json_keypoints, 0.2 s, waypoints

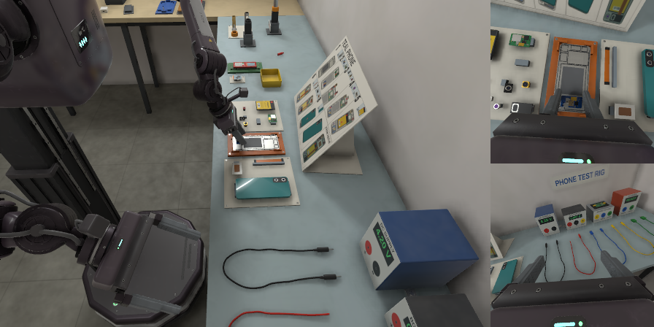R 322 -385 222, 88 -15 -46, -20 -98 -7, 110. L 441 147 39, 48 0 -88, 1 -100 1, 41. Base. Camera 412 -585 681, 4 69 -73, 100 -5 0
{"right": {"points": [216.6, -367.6, 276.8, 334.9, -321.5, 226.9, 308.9, -448.5, 217.3]}, "left": {"points": [383.4, 147.0, 143.8, 441.6, 116.6, 38.9, 440.8, 177.7, 38.5]}, "base": [0.0, 0.0, 0.000]}

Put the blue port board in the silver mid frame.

{"right": {"points": [216.4, -367.3, 276.8, 334.8, -321.3, 226.9, 308.8, -448.3, 217.4]}, "left": {"points": [378.1, 140.2, 136.5, 436.0, 110.1, 31.6, 435.2, 169.0, 30.8]}}
